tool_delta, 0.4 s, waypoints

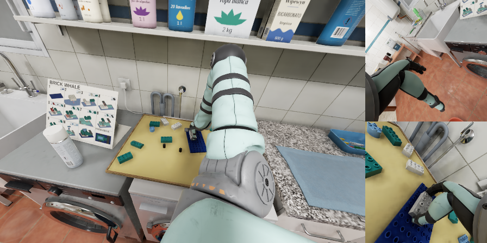R 99 543 578, 0 100 -1, -13 0 99, 59, tips 13 5 104, 20 76 105, 6 76 105. L -524 337 -17, 0 100 0, 91 0 -41, 81, tips 13 10 103, 18 -89 104, 3 -90 105. Base. Head -66 36. Camera 1431, 4 61 79, 100 -7 0

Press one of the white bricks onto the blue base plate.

R498500506500500500485t500515500i499493500m500492499 L500500500500500500500 B500500500
